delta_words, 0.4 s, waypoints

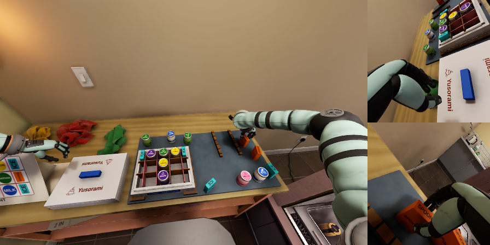R 372 566 469, 0 100 0, 97 0 25, 34, tips 13 16 105, 18 63 105, 4 63 105. L -493 443 260, 0 100 0, -75 0 -66, 15, tips 13 -25 104, 18 -53 106, 3 -54 105. Base. Camera 646, 0 69 72, 100 -1 0

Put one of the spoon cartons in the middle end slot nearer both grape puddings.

R right 0 close 12t500507500i500494500m500493500 L right 0 close 1t500501500i500499500m499500500 B500500500
